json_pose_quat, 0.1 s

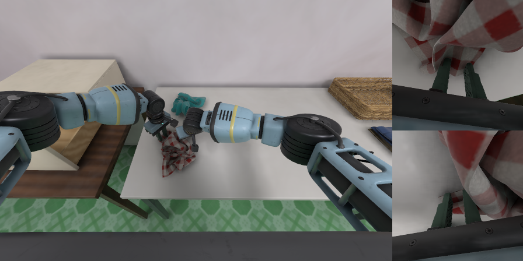R 603 41 16, 39 18 -90, -42 91 0, 19. L 600 163 14, 1 1 -100, -80 60 0, 24. Base. Head 0 50. Camera 190 0 545, 64 0 -77, 0 -100 0
{"right": {"position": [0.603, 0.041, 0.016], "rotation": [0.216, -0.210, 0.953, 0.046], "gripper": 0.019}, "left": {"position": [0.600, 0.163, 0.014], "rotation": [0.006, -0.446, 0.895, 0.003], "gripper": 0.024}, "base": [0.000, 0.000, 0.000], "head": [-0.002, 0.872]}

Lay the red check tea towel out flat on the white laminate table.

{"right": {"position": [0.604, 0.041, 0.014], "rotation": [0.213, -0.210, 0.953, 0.046], "gripper": 0.017}, "left": {"position": [0.600, 0.163, 0.011], "rotation": [0.006, -0.446, 0.895, 0.004], "gripper": 0.022}}
